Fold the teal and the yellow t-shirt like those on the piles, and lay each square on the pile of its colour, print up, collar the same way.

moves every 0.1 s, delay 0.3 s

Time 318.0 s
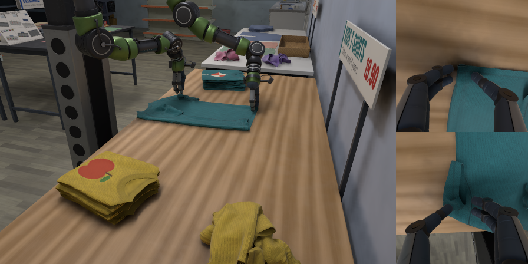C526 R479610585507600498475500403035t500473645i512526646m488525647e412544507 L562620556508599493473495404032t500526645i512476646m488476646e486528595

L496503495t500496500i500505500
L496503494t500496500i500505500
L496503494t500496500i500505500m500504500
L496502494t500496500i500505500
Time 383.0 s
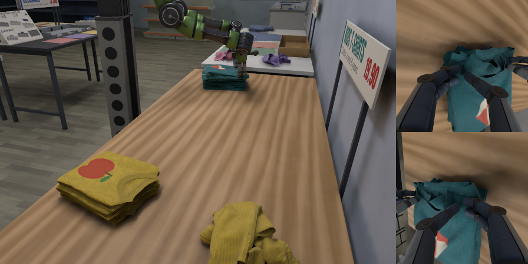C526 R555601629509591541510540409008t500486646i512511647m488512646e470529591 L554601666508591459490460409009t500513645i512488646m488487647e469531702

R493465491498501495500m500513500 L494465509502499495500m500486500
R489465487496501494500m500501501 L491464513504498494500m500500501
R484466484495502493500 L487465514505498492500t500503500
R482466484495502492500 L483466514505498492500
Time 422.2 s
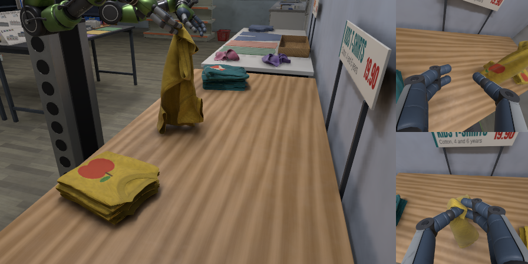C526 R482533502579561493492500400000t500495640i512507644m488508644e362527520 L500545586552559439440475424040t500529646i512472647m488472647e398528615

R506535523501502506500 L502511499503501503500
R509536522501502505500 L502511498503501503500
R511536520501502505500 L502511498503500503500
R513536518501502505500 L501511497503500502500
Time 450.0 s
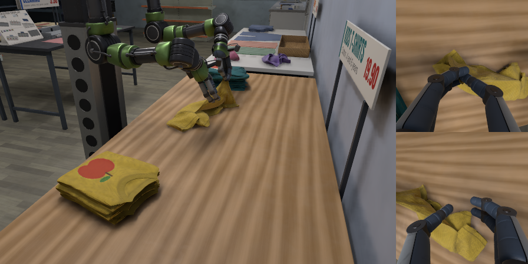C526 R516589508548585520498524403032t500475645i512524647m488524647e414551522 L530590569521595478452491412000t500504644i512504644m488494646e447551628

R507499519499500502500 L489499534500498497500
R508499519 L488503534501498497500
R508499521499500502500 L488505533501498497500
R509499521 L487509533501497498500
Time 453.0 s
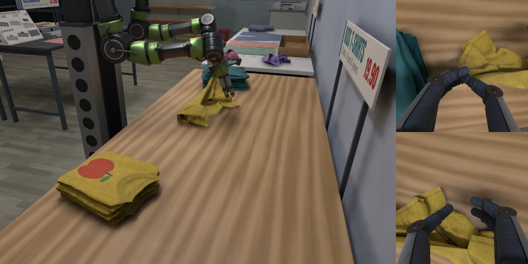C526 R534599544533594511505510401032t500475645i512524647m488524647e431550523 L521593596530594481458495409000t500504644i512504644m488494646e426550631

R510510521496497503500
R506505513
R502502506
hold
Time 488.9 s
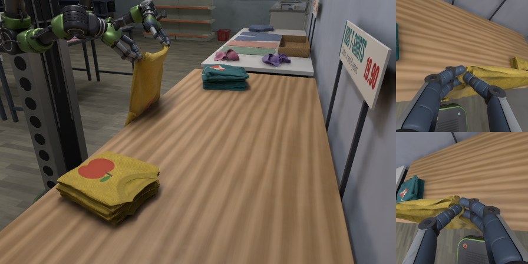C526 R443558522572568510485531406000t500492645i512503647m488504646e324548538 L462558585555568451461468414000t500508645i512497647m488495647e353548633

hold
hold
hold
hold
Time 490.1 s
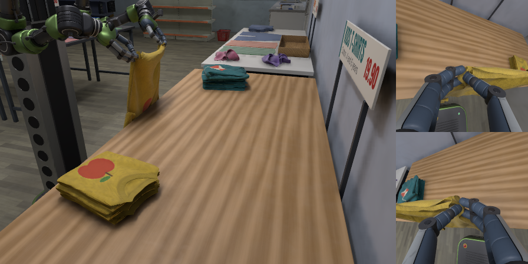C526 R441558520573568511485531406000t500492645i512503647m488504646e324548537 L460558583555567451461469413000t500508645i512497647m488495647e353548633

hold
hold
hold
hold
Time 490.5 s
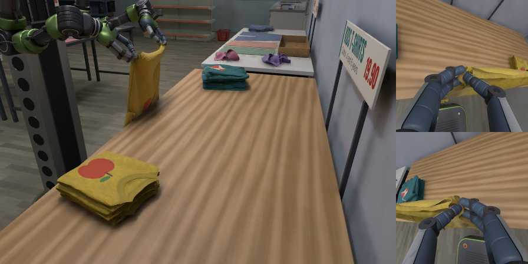C526 R441558520573568511485531406000t500492645i512503647m488504646e324548537 L460558583555567451461469413000t500508645i512497647m488495647e353548633

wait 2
R499505500 L499505500
R498512500501500500500 L498512501500500501500
R497522501501499501500 L497522501
R496529501502499501500 L497528501499501502500
R496533501502499502500 L497533501499501502500
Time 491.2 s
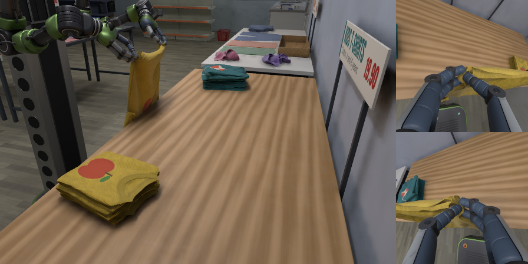C526 R441559520573568511485531406000t500492645i512503647m488504646e324548537 L460559583555567451461469413000t500508645i512497647m488495647e353548633

R496535500 L497535502499501503500
R497535500502499502500 L496536502499501503500
R496536501 L496536502
R496536501502499502500 L496536501499501502500
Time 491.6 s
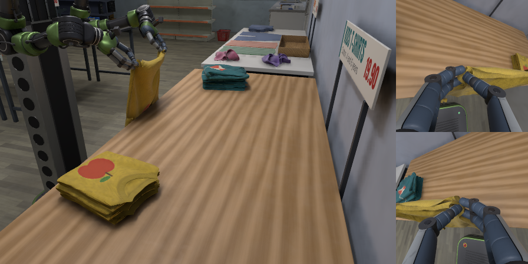C526 R440568520572568513485533407000t500492645i512503647m488504646e323547538 L459568583553568450461468414000t500508645i512497647m488495647e351547633

R496536501502499502500 L496535501499501503500
R496535500502499502500 L497535501
R497535500502499501500 L497535502500501503500
R497535500502499501500 L497536502
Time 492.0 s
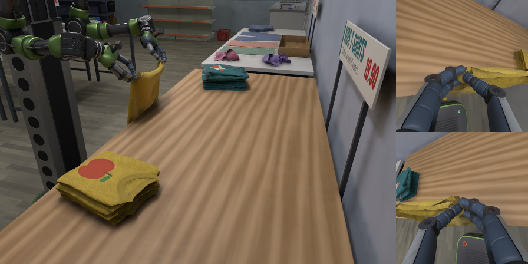C526 R439580521570569515486535407000t500492645i512503647m488504646e323547539 L458580583551569449461465415000t500508645i512497647m488495647e350547632

R497534501502499501500 L497535501499501503500
R497530501 L497530501
R497523501501499501500 L498523501
R498514500 L498514501500500501500
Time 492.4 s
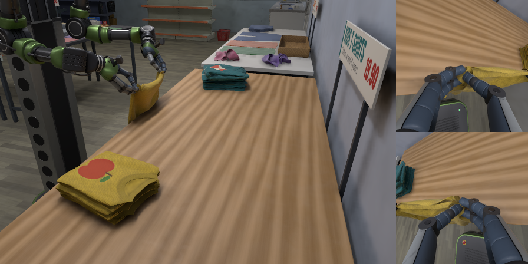C526 R438592521569570518486537408000t500492645i512503647m488504646e324548539 L457592584548570448461464415000t500508645i512497647m488495647e352548632

R498507500
hold
hold
hold
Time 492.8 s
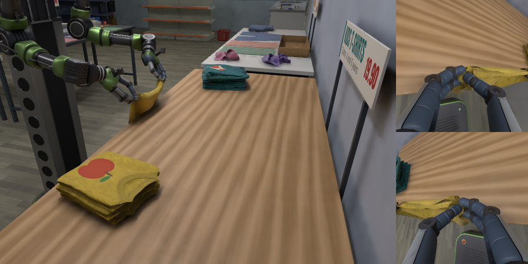C526 R438599521568570519487538408000t500492645i512503647m488504646e326548538 L456599584547571447461462416000t500508645i512497647m488495647e353548631

hold
B502500500
B509500500
B520500500
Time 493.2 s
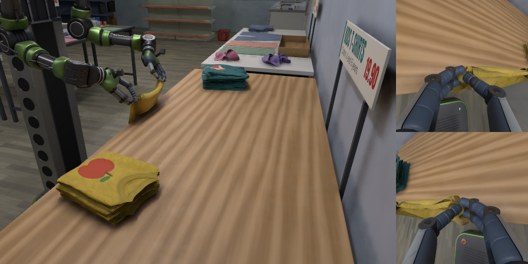C526 R437599521568571519487538408000t500492645i512503647m488504646e326548538 L456599584546571447461462416000t500508645i512497647m488495647e353548632

B532500500
B542499499
B551499499
B557499499
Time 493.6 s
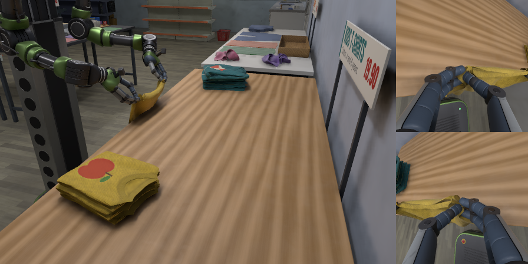C526 R441599520569570519487538408000t500492645i512503647m488504646e332548536 L460599583547571447461462416000t500508645i512497647m488495647e360548629

B561499500
B562499500
B561499499
B557499499
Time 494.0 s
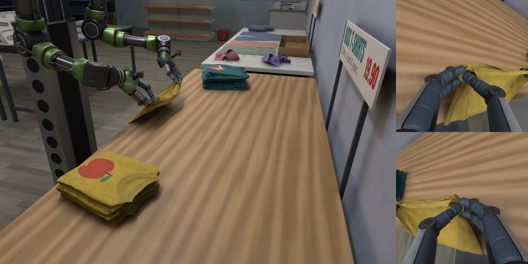C526 R463599513568571519487538408000t500492645i512503647m488504646e354548529 L482599576546571447461462416000t500508645i512497647m488495647e382548623

B551499499
B543500500
B533500500
B521500500
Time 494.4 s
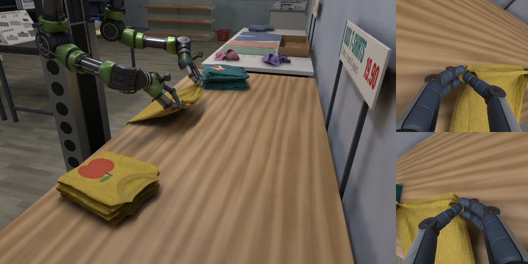C526 R487600505568571519486538408000t500492645i512503647m488504646e377548522 L506599568546571447461462416000t500508645i512497647m488495647e405548615

B509500500
R497498501
hold
hold
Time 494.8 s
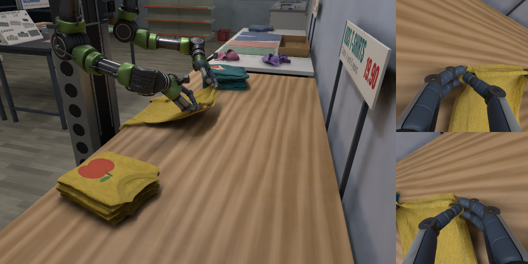C526 R499600501568571519486538408000t500492645i512503647m488504646e386548519 L518600564546571447461462416000t500508645i512497647m488495647e414548612

hold
hold
hold
hold
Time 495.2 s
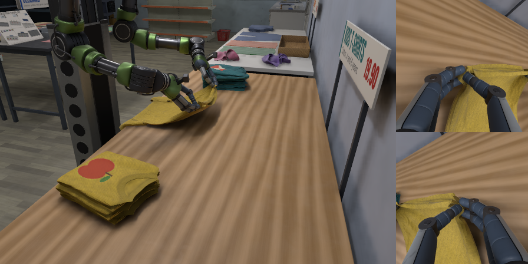C526 R497599502568570519487538408000t500492645i512503647m488504646e386548519 L516599565546571447461462416000t500508645i512497647m488495647e414548613

hold
hold
hold
hold
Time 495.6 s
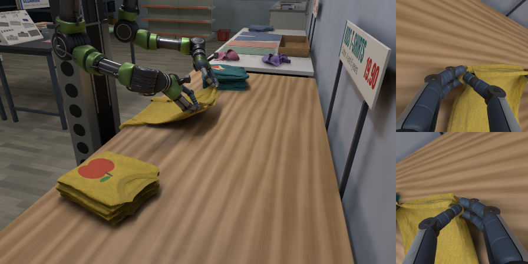C526 R498599501568571519486538408000t500492645i512503647m488504646e386548519 L517599564546571447461462416000t500508645i512497647m488495647e414548612

hold
hold
hold
R503501499500500501500 L503501499500500501500
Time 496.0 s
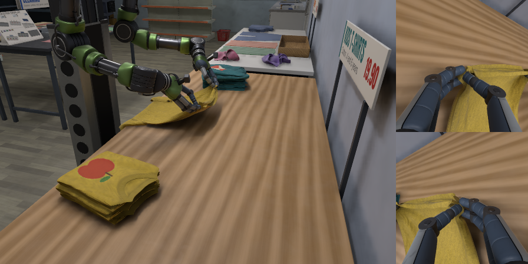C526 R498599501568571519486538408000t500492645i512503647m488504646e386548519 L517599565546571447461462416000t500508645i512497647m488495647e414548612

R508502498501500502500 L508502498500500502500
R515504495501499503500 L515504495501501503500
R521506493502499504500 L521506494501501504500
R524508492502498505500 L524507493502501505500
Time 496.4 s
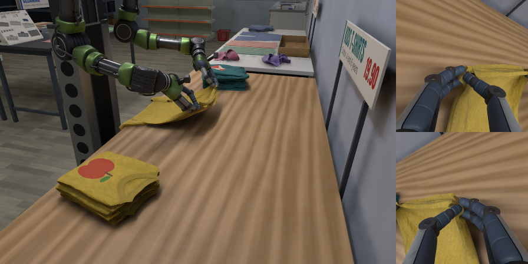C526 R499600501568571519486538408000t500492645i512503647m488504646e387548518 L518600564545571447461462416000t500508645i512497647m488495647e415548613

R525508492502499506500 L525508493502501506500
R525508492502499506500 L524508492502501506500
R524508493502499506500 L524509492501502506500
R524509493502498506500 L523509493501502506500
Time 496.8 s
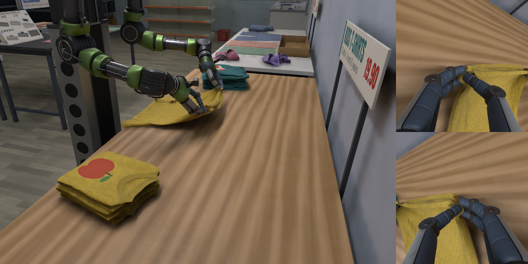C526 R506602499563574522486539409000t500492645i512503647m488504646e395550513 L525602562541575447462461416000t500508645i512497647m488495647e425550613

R523509493502498506500 L524509493501502506500
R523510492503498507500 L523510493502501507500
R523511492503498507500 L523511493502502508500
R523511493504498508500 L522512493501502509500
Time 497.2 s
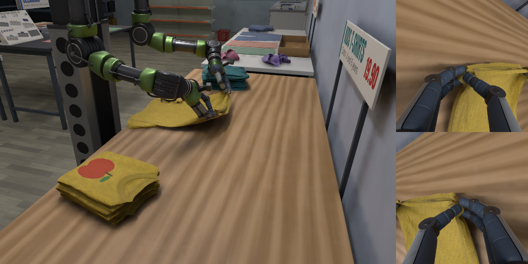C526 R514605497558578524484540410000t500492645i512503647m488504646e405551507 L533605560535578448463460416000t500508645i512497647m488495647e436551612

R523512493504498508500 L523512494501502509500
R522513493505497508500 L522513494501502509500
R522514493505497509500 L523513494501503509500t500468479
R522514493505497509500 L522514494501503510500
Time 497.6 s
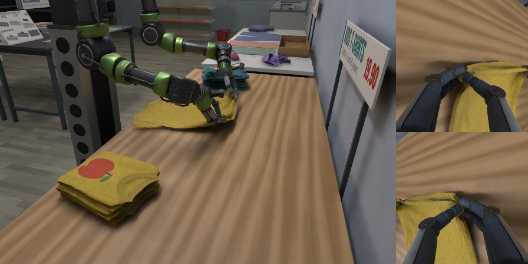C526 R522609494550581529483542411000t500492645i512503647m488504646e416551501 L541610557526582448465458416000t500508645i512497647m488495647e449551610

R521514493504498509500 L521514494501503510500
R518512494504498507500 L518512495501502509500
R513509496503498506500 L514509496501502507500
R507505498 L508505498
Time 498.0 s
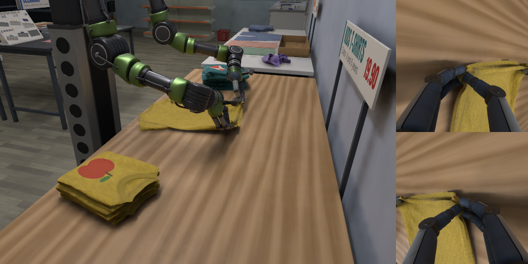C526 R529614492541584535482545413000t500492645i512503647m488504646e430548494 L548614555515584448468455417000t500508645i512497647m488495647e464548609

hold
hold
hold
L499499500
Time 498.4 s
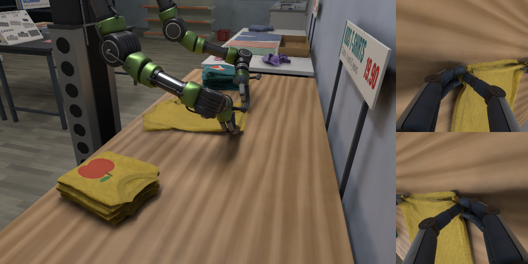C526 R533617491536585538481547414000t500493645i512503647m488504646e438545491 L552617554509585449469453417000t500508645i512497647m488495647e472545608

hold
hold
hold
R499499500 L499499499
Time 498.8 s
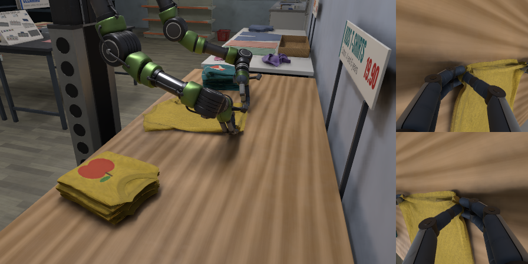C526 R533617491536585538481547414000t500493645i512503647m488504646e438545491 L552617554509585449469453417000t500508645i512497647m488495647e473545607

hold
R499499500
hold
hold
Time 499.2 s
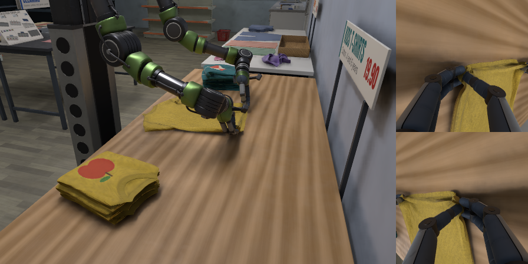C526 R533617491536585538481547414000t500493645i512503647m488504646e438545491 L552617554509585449469454417000t500508645i512497647m488495647e473545607

R499502500t500528481i500477486m500479487
R499504500t500511492i500494494m500495495
R499505499t500490499i500514499m500514500
R499504498t500481501i500521500m500521501
R498502497t500479503i500522502m500522502
R498501496t500488502i500513501m500513501
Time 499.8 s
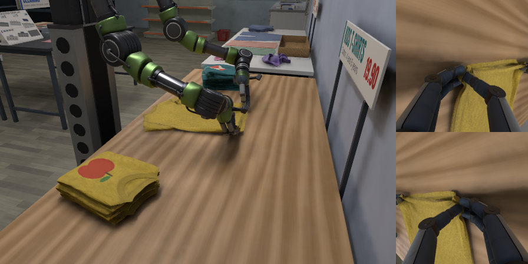C526 R533618491536585538481547414000t500493644i512505646m488505645e438545490 L552617554509585449469453417000t500508645i512497647m488495647e473545607

R496501495i500504500m500511501
R496501493t500501500m500511502
R497501492t500501500m500512503
R498501491m500512503
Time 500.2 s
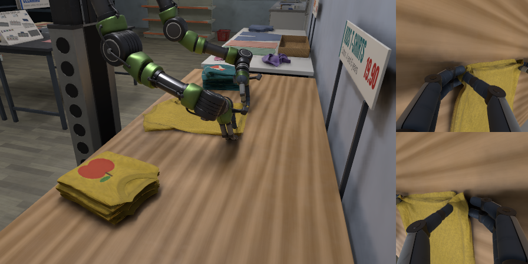C526 R533619490536585538481547414032t500473646i512526647m488519645e439545490 L552617554509585449469453417000t500508645i512497647m488495647e473545607

R498499490m500513503
R498497489m500514503
R499492488498500500500m500514503
R500486488496500499500m500513503
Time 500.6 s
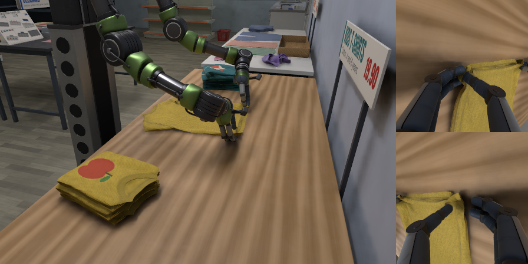C526 R532618487536585538481547414032t500474646i512525646m488520645e439544488 L552617554509585449469453417000t500508645i512497647m488495647e473545607

R497475493494499498500
R491465499493499498500m500503501
R484459507491498497500m500493499
R479458514491498497500m500491499
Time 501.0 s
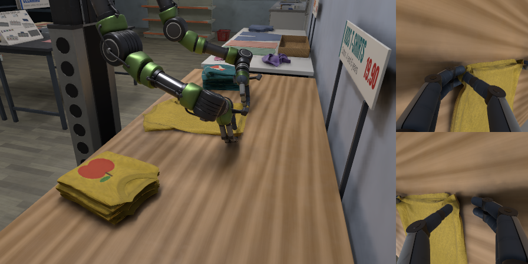C526 R532616483536586536481545413038t500474646i512525646m488533648e438545488 L552617554509585449469453417000t500508645i512497647m488495647e473545607

R477460519490498497500
R476462522490497497500m500496499
R475463523490497497500
R474465524491497497500
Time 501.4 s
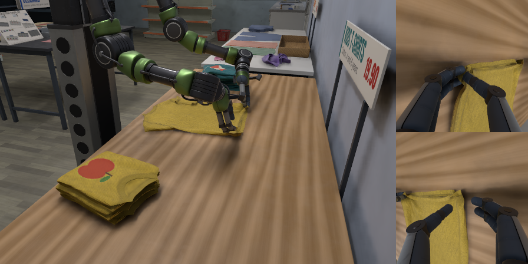C526 R528603485538588528484536408035t500474646i512525646m488528647e427549495 L552617554509585449469453417000t500508645i512497647m488495647e473545607

R473466525491497497500
R472468527491497497500
R472470528491496497500
R471472530492496498500
